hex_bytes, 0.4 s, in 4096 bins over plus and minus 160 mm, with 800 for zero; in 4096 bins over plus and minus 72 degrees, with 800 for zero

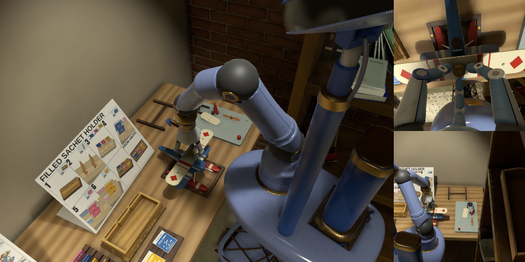R -66 934 745, 2 100 1, 92 -2 39, 32, tips 0 -24 147, 21 12 146, -20 12 147. Base. Camera 1075, -3 74 67, 100 5 0

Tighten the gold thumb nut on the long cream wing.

8037F88098148012FCC1F80080080080F80F80D7FA80480D800800800
